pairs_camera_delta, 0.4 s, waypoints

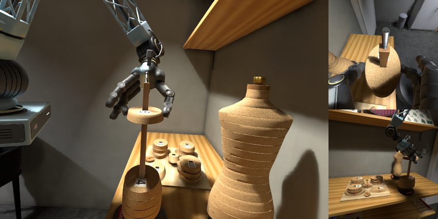R -55 0 519, -1 82 -58, -100 -5 -5, 91, tips 0 -60 176, 30 95 176, 0 55 178, -30 95 176. Camera 449, 7 -98 -17

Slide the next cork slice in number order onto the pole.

position x=-10 y=+126 z=+23 rotation rx=+0.3 ry=-0.1 rz=-0.1 grip=-14 thumb thumb_x=+0 thumb_y=+30 thumb_z=-4 index index_x=+0 index_y=+0 index_z=-1 middle middle_x=+0 middle_y=-45 middle_z=-10 ring ring_x=+0 ring_y=+0 ring_z=+0
